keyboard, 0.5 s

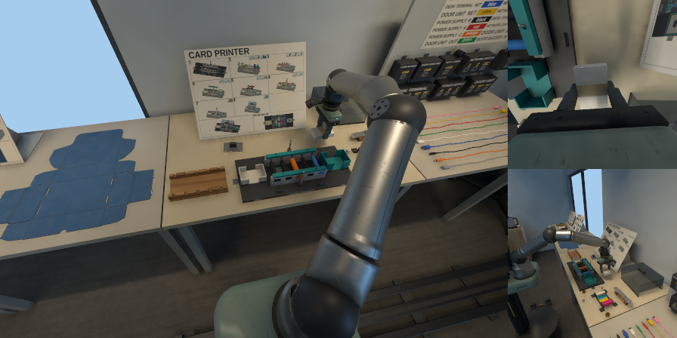R 289 598 701, 0 100 0, -24 0 97, 53. Base. Head -11 50. Camera 672, 0 77 64, 100 0 0

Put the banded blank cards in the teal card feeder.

> d24 r12 s108 e2 x10
